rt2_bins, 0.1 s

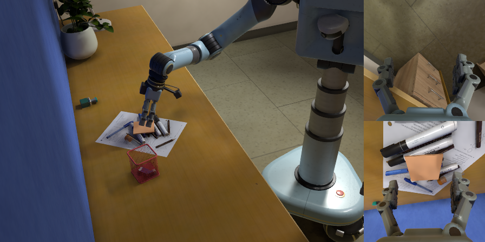R 512 -600 64, 23 -30 -93, 85 53 4, 94. L 613 241 82, -5 0 -100, 0 100 0, 104. Camera 1462 111 914, -69 -40 -60, -45 89 -7

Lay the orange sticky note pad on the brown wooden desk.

0 129 127 122 128 128 128 25 128 128 128 128 128 128 0
